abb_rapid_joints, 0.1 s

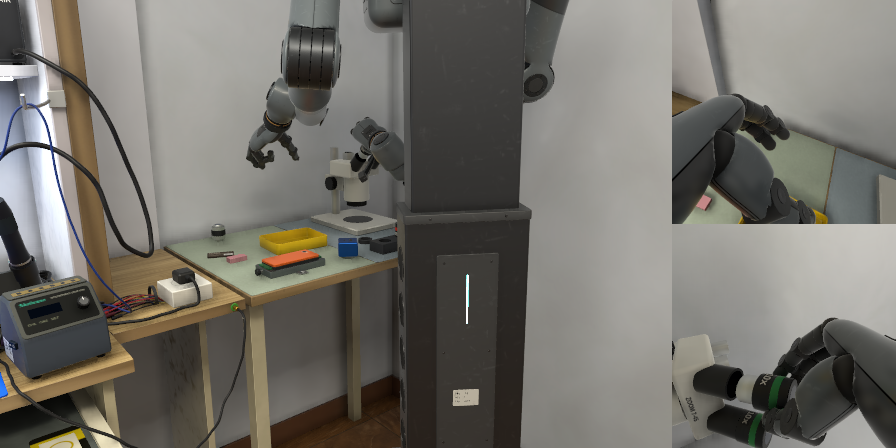R joints 25 7 -87 61 -79 -76 87, 477 131 1012, 90 -23 -36, 42 60 68, 29, tips 17 21 124, 25 68 125, 6 66 124, -14 43 57. L joints -45 9 -7 123 -22 -40 103, 360 371 994, 57 -32 -76, -30 -94 17, 74, tips 17 -2 124, 28 -92 125, 6 -92 125, -13 -40 67. Torso joints 894. Base. Camera -1078 252 1178, 97 -2 -24, -2 -100 -2
T_ROB_R: MoveAbsJ [25.3,6.7,-87.0,61.2,-78.9,-75.9,87.0], vmax, fine, tool0;
T_ROB_R: g_MoveTo 29.4;
T_ROB_R: Set_thumb [16.6,21.3,123.6];
T_ROB_R: Set_index [25.4,68.2,125.0];
T_ROB_R: Set_middle [5.6,66.3,124.3];
T_ROB_R: Set_ring [-13.5,42.5,56.8];
T_ROB_L: MoveAbsJ [-45.2,9.5,-7.1,123.4,-21.8,-39.7,103.0], vmax, fine, tool0;
T_ROB_L: g_MoveTo 73.6;
T_ROB_L: Set_thumb [16.9,-1.8,123.9];
T_ROB_L: Set_index [27.7,-92.0,124.8];
T_ROB_L: Set_middle [5.6,-91.7,124.6];
T_ROB_L: Set_ring [-13.1,-40.3,66.7];
Set_torso [894.1];
Set_base [0.0,0.0,0.0];

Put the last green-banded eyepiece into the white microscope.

T_ROB_R: MoveAbsJ [25.9,6.4,-86.8,60.0,-78.3,-74.0,88.5], vmax, fine, tool0;
T_ROB_R: g_MoveTo 14.6;
T_ROB_R: Set_thumb [18.6,41.9,118.5];
T_ROB_R: Set_index [24.5,56.5,121.9];
T_ROB_R: Set_middle [5.6,56.8,120.5];
T_ROB_R: Set_ring [-13.3,41.7,57.3];
T_ROB_L: MoveAbsJ [-45.3,9.4,-7.2,123.4,-21.9,-39.7,103.0], vmax, fine, tool0;
T_ROB_L: g_MoveTo 73.5;
T_ROB_L: Set_thumb [17.0,-1.5,123.9];
T_ROB_L: Set_index [27.5,-92.2,124.8];
T_ROB_L: Set_middle [5.6,-91.2,124.6];
T_ROB_L: Set_ring [-13.1,-40.3,67.0];
Set_base [0.2,0.0,0.0];
